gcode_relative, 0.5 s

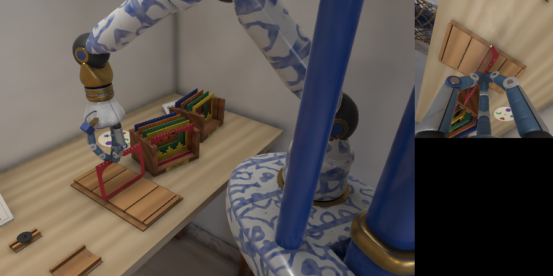R 309 403 918, -10 -5 -99, 86 50 -11, 0, tips 0 -10 146, 6 4 146, -6 4 146. Base. Camera -406 488 1386, 78 -36 -51, -40 -91 4

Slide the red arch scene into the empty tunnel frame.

G91 G1 X5.8 Y-9.9 Z92.3 A1.3 B-3.4 C-0.1 S0.5
M100 (thumb) 0.0 1.0 -0.1
